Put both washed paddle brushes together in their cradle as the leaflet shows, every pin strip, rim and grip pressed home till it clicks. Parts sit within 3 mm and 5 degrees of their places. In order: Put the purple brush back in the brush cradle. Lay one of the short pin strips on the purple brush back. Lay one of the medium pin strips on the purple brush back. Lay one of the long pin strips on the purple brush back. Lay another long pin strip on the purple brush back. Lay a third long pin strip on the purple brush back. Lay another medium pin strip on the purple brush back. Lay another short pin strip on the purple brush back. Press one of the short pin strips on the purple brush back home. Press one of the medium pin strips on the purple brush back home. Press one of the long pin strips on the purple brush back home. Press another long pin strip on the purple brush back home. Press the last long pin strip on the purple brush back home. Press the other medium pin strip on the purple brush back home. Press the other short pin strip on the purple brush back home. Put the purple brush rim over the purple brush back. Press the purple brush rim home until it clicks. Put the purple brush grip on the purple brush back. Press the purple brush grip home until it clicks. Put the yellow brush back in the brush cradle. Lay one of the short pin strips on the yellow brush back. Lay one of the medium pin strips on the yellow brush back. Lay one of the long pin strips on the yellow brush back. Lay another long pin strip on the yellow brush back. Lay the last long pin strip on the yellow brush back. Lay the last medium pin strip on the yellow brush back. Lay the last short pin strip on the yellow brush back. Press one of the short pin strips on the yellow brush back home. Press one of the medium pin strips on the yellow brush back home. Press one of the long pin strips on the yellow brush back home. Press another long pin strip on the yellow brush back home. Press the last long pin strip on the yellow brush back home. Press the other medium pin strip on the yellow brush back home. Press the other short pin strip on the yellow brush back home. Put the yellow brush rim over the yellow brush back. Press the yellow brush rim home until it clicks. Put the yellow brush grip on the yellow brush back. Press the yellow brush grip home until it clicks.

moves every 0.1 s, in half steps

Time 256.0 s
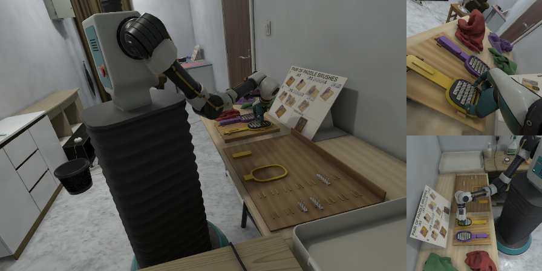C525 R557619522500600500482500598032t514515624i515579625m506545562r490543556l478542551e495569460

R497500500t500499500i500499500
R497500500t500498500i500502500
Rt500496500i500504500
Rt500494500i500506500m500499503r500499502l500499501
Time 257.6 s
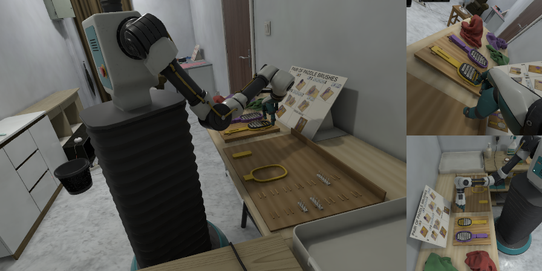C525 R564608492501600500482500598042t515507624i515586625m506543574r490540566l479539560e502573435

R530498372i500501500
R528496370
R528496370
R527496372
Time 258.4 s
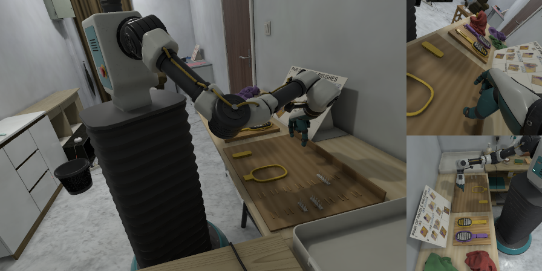C525 R578608438500600500482500598043t515507624i515587625m506543574r490540566l479539560e510555388

R527502375
R529508376
R523520394
R519532418
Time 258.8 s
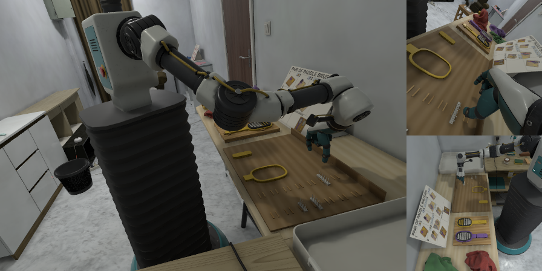C525 R584610413500600500482500598043t515507624i515587625m506543574r490540566l479539560e514546383

R511542446
R503542475
R497534493
R497522500
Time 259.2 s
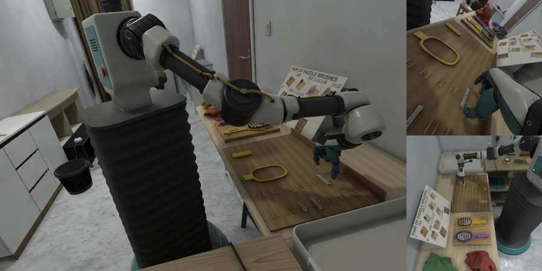C525 R586619405500600501482499598043t515507624i515587625m506543574r490540566l479539560e518548390

R496508502
hold
hold
R496496502
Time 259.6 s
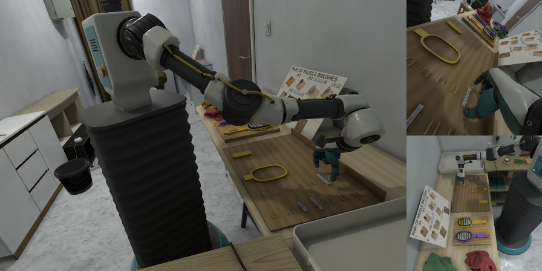C525 R586621405500600500482500598043t515507624i515587625m506543574r490540566l479539560e518548392

hold
R496498502
R498504503
R498512503
R498518503
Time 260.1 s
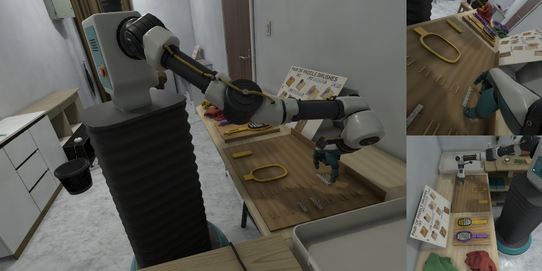C525 R586622406500600500482500598043t515507624i515587625m506543574r490540566l479539560e519548394

R496516502500498500500
R495510504
hold
hold
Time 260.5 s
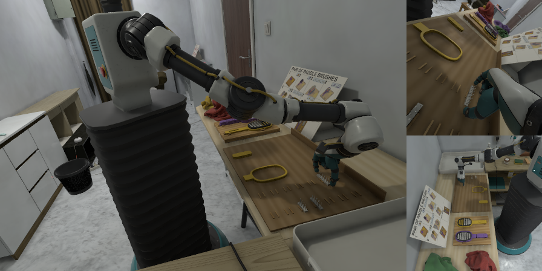C525 R586626406500600500481500598043t515507624i515587625m506543574r490540566l479539560e522548398

hold
hold
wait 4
R492492504
hold
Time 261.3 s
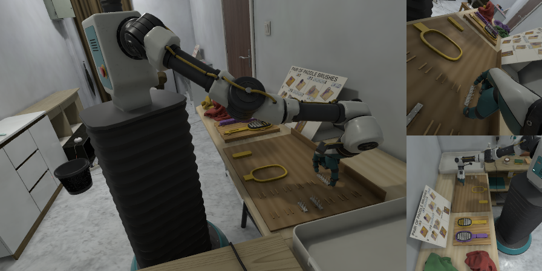C525 R586626406500600500481500598043t515507624i515587625m506543574r490540566l479539560e522548398

hold
hold
R493496503
R492496504t500505500i500496500
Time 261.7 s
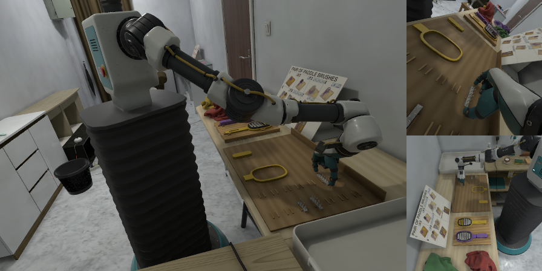C525 R586625406500600500481500598043t515507624i515587625m506543574r490540566l479539560e521549397

hold
Ri500496500
Rt500504500i500495500
Ri500495500
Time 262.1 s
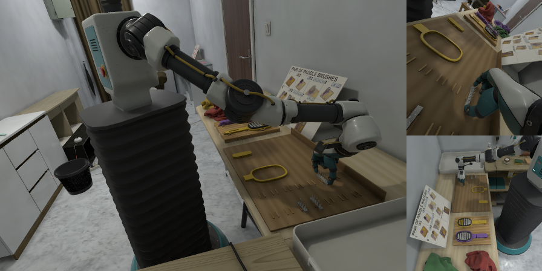C525 R585625406500600500481500598034t515513624i515581626m506543574r490540566l479539560e520549396

Rt500503500i500495500
Rt500501500i500498500
Rt501507499i501493499m500500499r500500499l500501499
Rt501512499i502488499m500500497r500500497l501500497
Rt501514498i502486498
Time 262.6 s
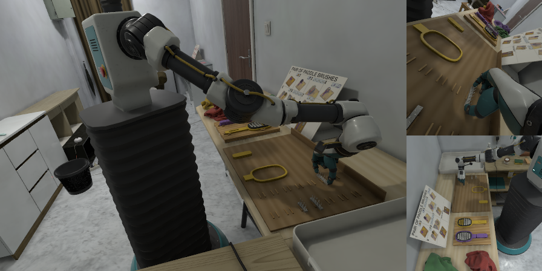C525 R585625406500600500481500598032t515514624i516578625m506543572r490540564l479539558e520549396

Rt500516498i501485498m500500497r500500497l501500497
Rm500500497r500500497l501500497
Rm500500497
Rt501515498m500500497r500500497l500500498
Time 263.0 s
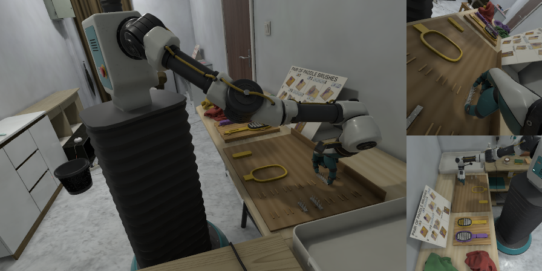C525 R585625406500600500481500598031t515514624i515578625m506543569r490540561l480539555e520549396

hold
Rm500500497r500501497l500501498
R494486501
R494474501m500500497l500501498
R496454502t502516498m500501498r499501498
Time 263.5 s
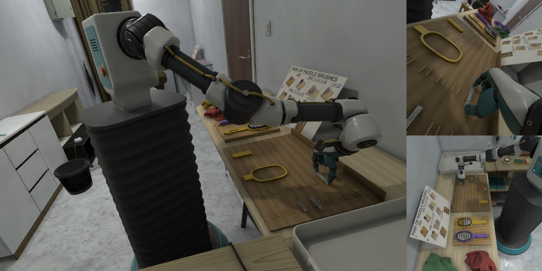C525 R585624406500600500481500598031t515514624i515578625m506543565r491541558l479540552e519549394

R496436509
R490428532
R480434569m500501499r500502499l500501499
R473450604
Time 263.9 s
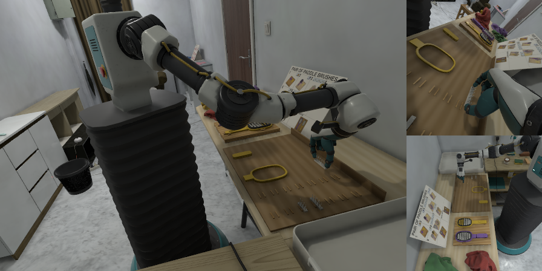C525 R584611413500600500481500598032t515514624i515578625m506545563r490542556l478541551e514547384

R472472622
R471486631
R472494632
R472496632
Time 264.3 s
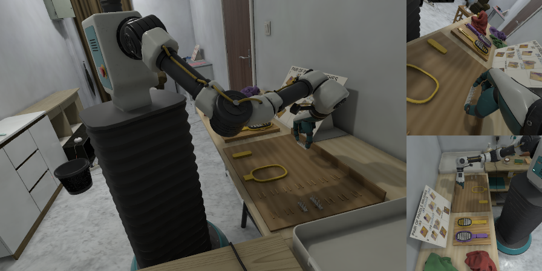C525 R579607435500600500481500598032t515514624i515578625m506545563r490543556l478541550e511555390

R471498634
R471496631
R471496631
R470496633
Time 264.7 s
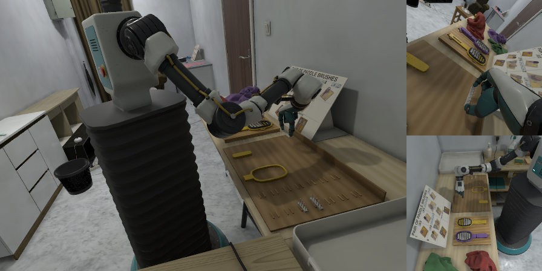C525 R572608466500600500481500598032t515514624i515578625m506545563r490543556l478541550e508567410

R470498633
R471498631500502500500
R471496631
R470496628
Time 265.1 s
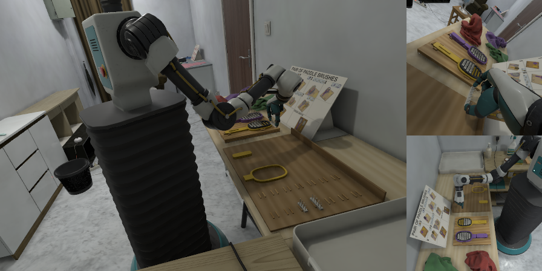C525 R567608490499600500482500598032t515514624i515578625m506545563r490543556l478541550e504571437

R471500624
R474504614
R478510597
R483518569
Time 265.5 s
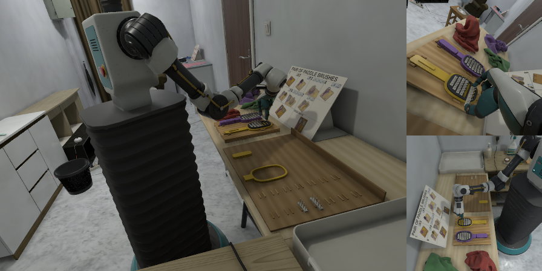C525 R562609514499600500482500598032t515514624i515578625m506545563r490543556l478541550e500568457

R489526544
R493526520
R497518508
R497508500
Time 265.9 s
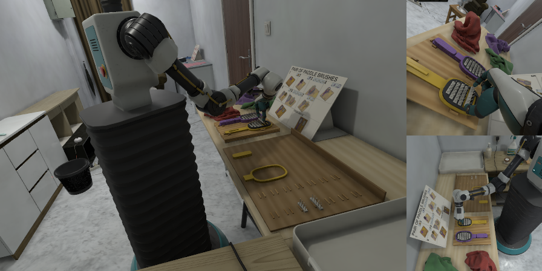C525 R560615523499600500482500598032t515514624i515578625m506545563r490543556l478541550e499567461

R497502500
hold
hold
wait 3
R500498500
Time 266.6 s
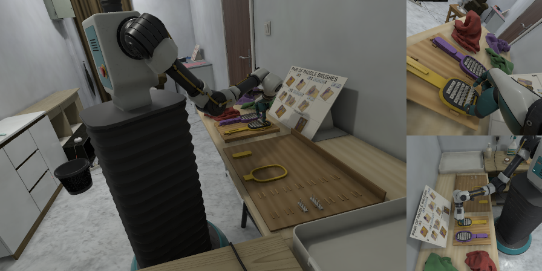C525 R560615523500600500482500598032t515514624i515578625m506545563r490543556l478541550e499567461

R501498498
hold
hold
hold
R497502500500498497500
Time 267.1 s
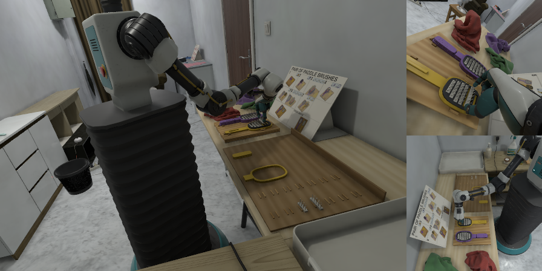C525 R561616522500600500482500598032t515514624i515578625m506545563r490543556l478541550e499567461

R497506500500496497500t500515498
R496506499
R497502500
R497504500
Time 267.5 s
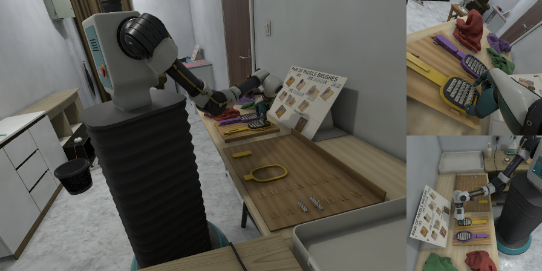C525 R561617522501600500480500598032t515514624i515578625m506545563r490543556l478541550e499567461

R497504500
R497504500
R497506500
hold
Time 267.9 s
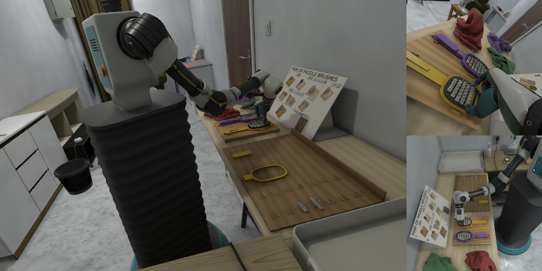C525 R561619523501600500480500598032t515515624i515578625m506545563r490543556l478541550e499567461

hold
hold
R498498499t501511499i501488499
R498500499t500504500i500496500
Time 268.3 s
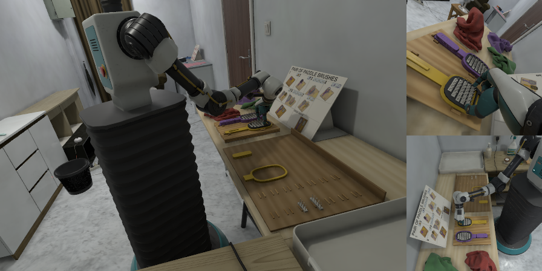C525 R561619522501600500480500598032t515515624i515579626m506545563r490543556l478541550e499567461

Rt500499500i500501500
Rt500497500i500503500
R497498500t500495500i500504500
Rt500494500i500505500m500499505r500498504l501498502
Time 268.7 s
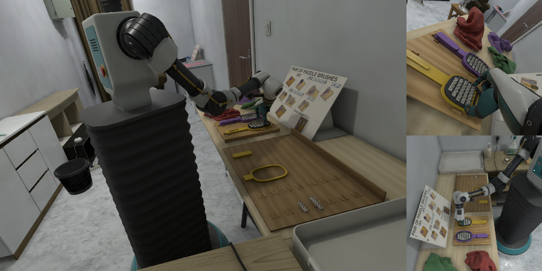C525 R561620522501600500480500598037t515512624i515582626m506545563r490543556l478541550e499567461

Rt500496500m500499506l500498505
Rm500500506r500498507l500499504
Rm500500506r500500504l500499506
Rm500499505r500500502
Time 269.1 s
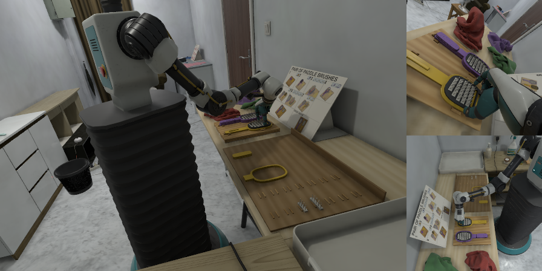C525 R561620522501600500480500598042t515508624i515586626m506544570r490541562l478539556e499567461

R496496502m500499504r500500502l501500504
Rr500500502
hold
Rr500500502
hold
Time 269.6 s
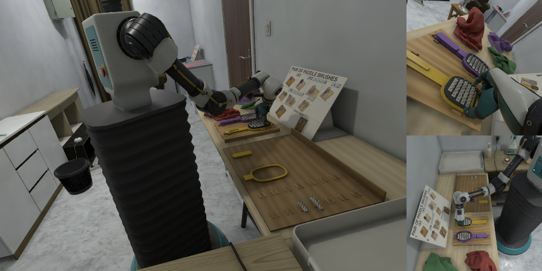C525 R560619523501600500480500598042t515508624i515586626m506543574r490541565l479539560e499567461

R498488499r500499501
R498474499
R499458492500506500500
R498446474500516500500
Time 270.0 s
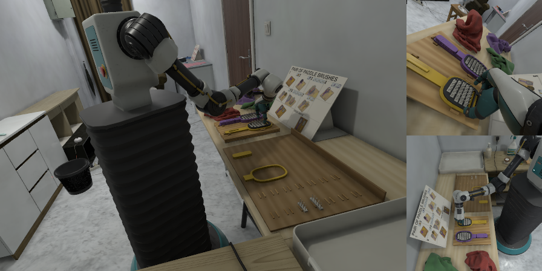C525 R560615522501600500481500598042t515508624i515586626m506543574r490540566l479539560e499567461

R500448444500536500500t500502500i500499500
R501464405500560500500t501507500i501494500m500500499r500500499l500500499
R502482376500578500500t500502500i500499500m500500501r500500501l500499500
R505492361500588500500t500507500i500493500m500500499r500500499l500500499
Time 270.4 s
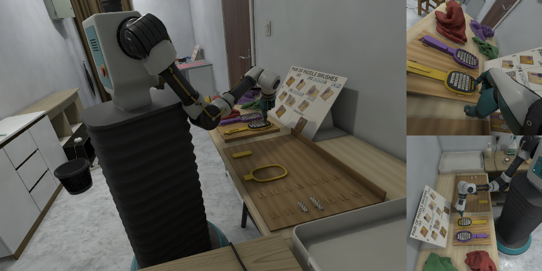C525 R561608505501600500519500598036t515512624i515582626m506543574r490540565l479539559e490577446

R506496357499592502500t500499500i499500500m500500501r500500501l500500501
R504498359499592502500t500499500
R504498359500592500500i500502500
R506498357498592499500
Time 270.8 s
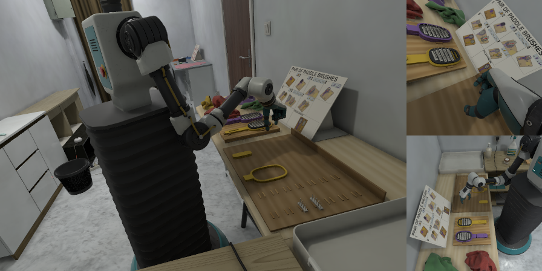C525 R563608479500600500569500572035t515512624i514582626m506543574r490540566l479539560e479582422

R507498358498590499500
R507498358498592499500
R507498358498592499500
R507498355498594499500
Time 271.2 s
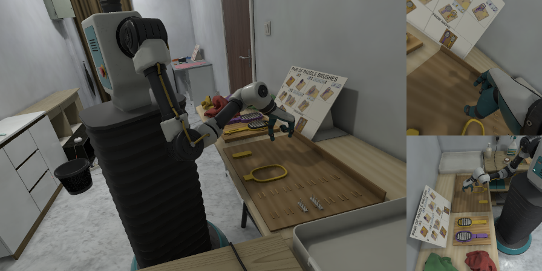C525 R564607450500600500599500517036t515511624i515582626m506543574r490540566l479539560e475579400

R507500355498594499500
R508500357497592500500
R508498357499592502500
R508496357499594502500
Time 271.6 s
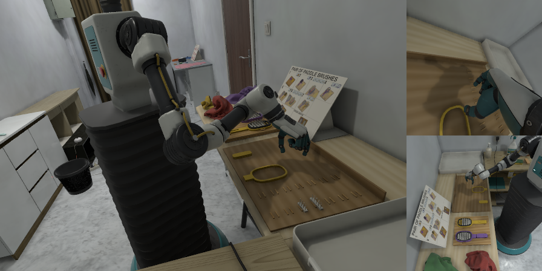C525 R566608421500600501588500453036t515511624i515582626m506543574r490540566l479539560e481567380

R507500358497592500500
R506506360497590500500
R506518377497580500500
R505530403497562500500
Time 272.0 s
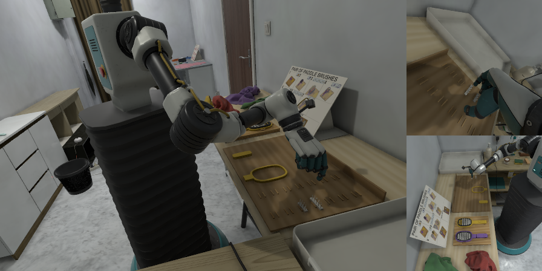C525 R568610389500600501538501407036t515511624i515582626m506543574r490540566l479539560e491550368

R503540436497542500500
R501542467498522499500
R498536489500510500500
R498524499
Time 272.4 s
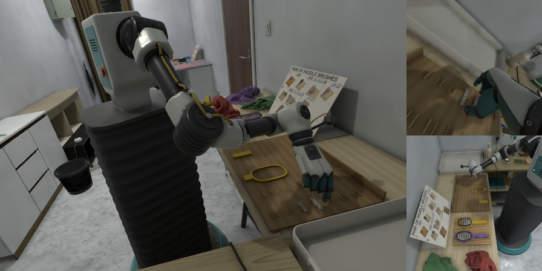C525 R568618380500600500518500402036t515511624i515582626m506543574r490540566l479539560e490555372

R499512502
hold
hold
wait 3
R500498503
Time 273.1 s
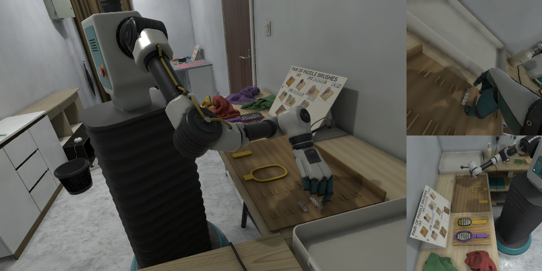C525 R568620380500600500518500402036t515511624i515582626m506543574r490540566l479539560e490557373

R503498502
hold
hold
hold
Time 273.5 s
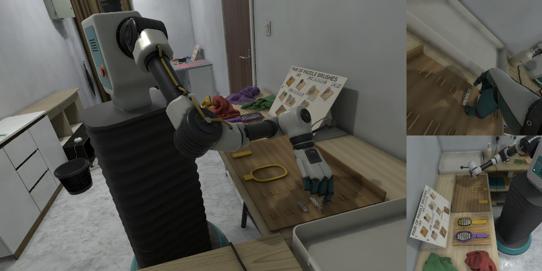C525 R569621380500600500518500402036t515511624i515582626m506543574r490540566l479539560e490557374

R500506500
R502514501498498499500
R502520501
R500518503
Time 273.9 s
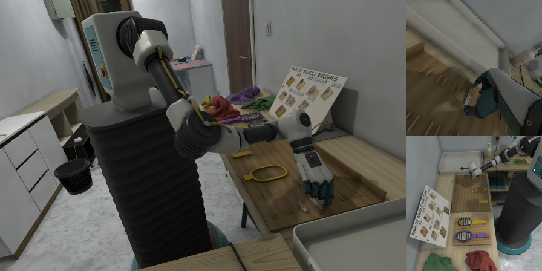C525 R569623380500600500519500402036t515511624i515582626m506543574r490540566l479539560e489560376

R500512503500500500500
hold
hold
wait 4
R497498500
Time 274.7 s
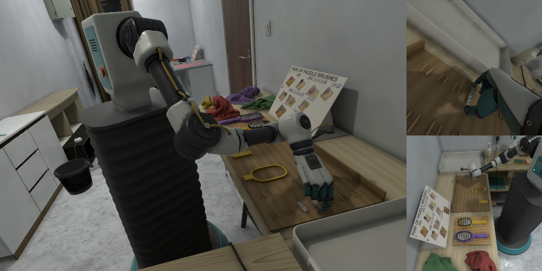C525 R569625380500600500519500402036t515511624i515582626m506543574r490540566l479539560e489561378

R496498499t500506500i500495500
hold
Ri500495500
R499496502t500504500i500494500
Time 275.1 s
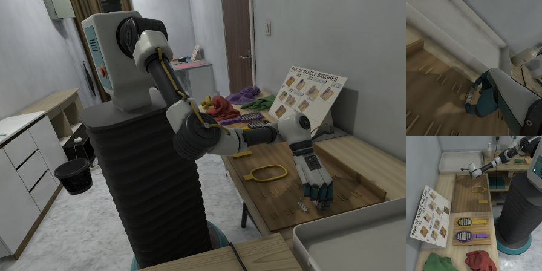C525 R569626380500600500519500402029t515516624i515577626m506543574r490540566l479539560e488561377

Rt500504500i500494500
Rt500499500i500498500
Rt500506499i501494499m500500499r500500499l500500499
Rt501512498i502489497m500500497r500500497l501500497
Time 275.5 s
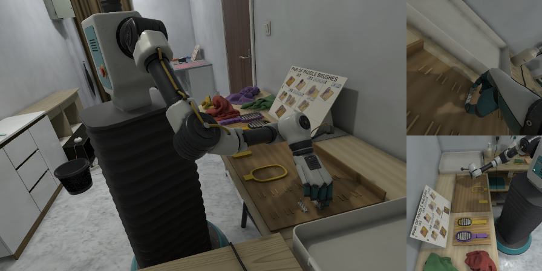C525 R569625380500600500519500402028t515516624i515575626m506543574r490540566l479539560e488561377

Rt501516497i502486497
Rm500500497r500500497l501501497
Ri501486497m500500497r500500497l501500497
Ri501485497m500500497r500500497
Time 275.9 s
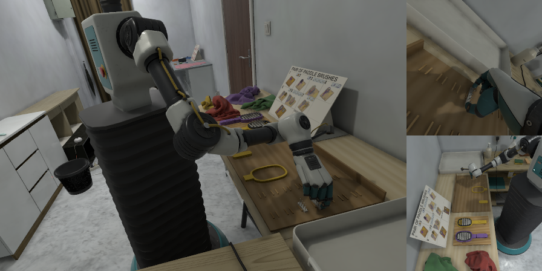C525 R569625380500600500519500402025t515518624i515574625m506543570r490540562l479540556e488561377

Rm500500497r500500497l500500498
hold
R499488502m500500497r500501497l500500498
R499474502
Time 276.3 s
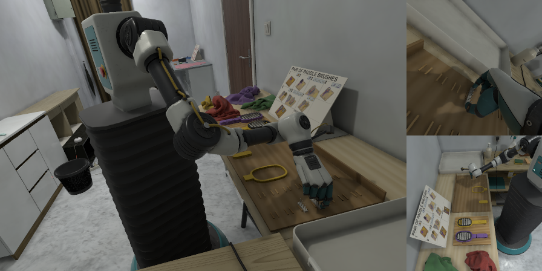C525 R569625380500600500519500402025t515518624i515574625m506543568r490540560l479540554e489561377

R499454504500498500500m500500497l500501498
R500434514500492500500m500501497r499501498
R498426540500476500500
R497436581500452500500
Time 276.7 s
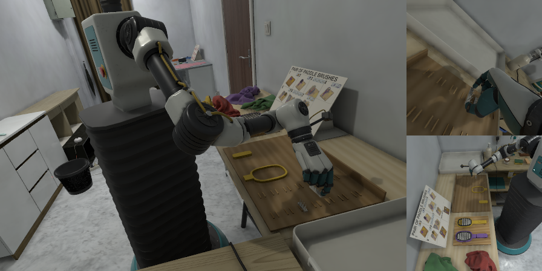C525 R569615381501600500523500403026t515518624i515574625m506544564r490541557l479541552e491552369

R496456617500430503500m500501499r500502499l500501499
R497476635499418502500
R498490645500410500500
R496496647500408500500
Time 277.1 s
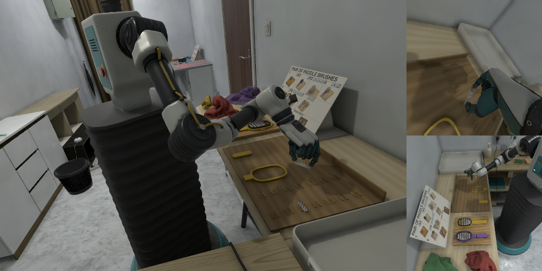C525 R568608405500600500567500426026t515518624i515574625m506545562r490543556l478542551e484563377

R498498645501410498500
R498500648501408498500
R496500647501408498500
R496500647502410501500
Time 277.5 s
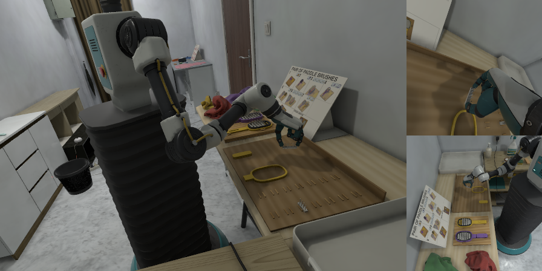C525 R567608434500600499598500481026t515518624i515574625m506545562r490543556l478542551e477577396

R497500650502408501500
R497500650502408501500
R496498647503408500500
R496498644503410500500
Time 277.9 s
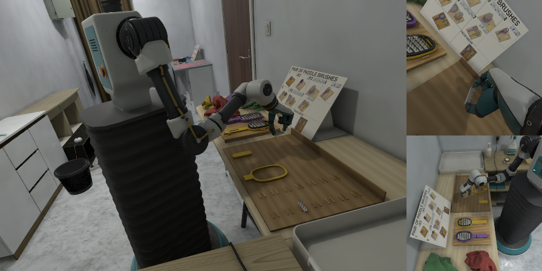C525 R566608468500600499586501551026t515518624i515574625m506545562r490543556l478542551e480582417

R495498649502408501500
R495500649502408501500
R496500644502410501500
R495502639502412501500
